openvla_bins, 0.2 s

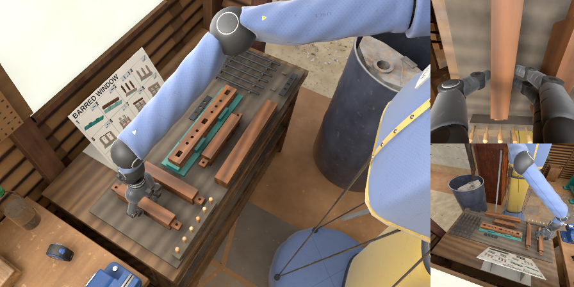R -248 217 1263, 0 56 83, 52 -71 48, 42, tips 0 -33 176, 15 31 178, -15 31 178. Base. Camera 1239, 0 -56 -83

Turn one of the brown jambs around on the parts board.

128 128 128 128 128 128 80 128 126 128 128 131 128 128 131 128 128 128 128
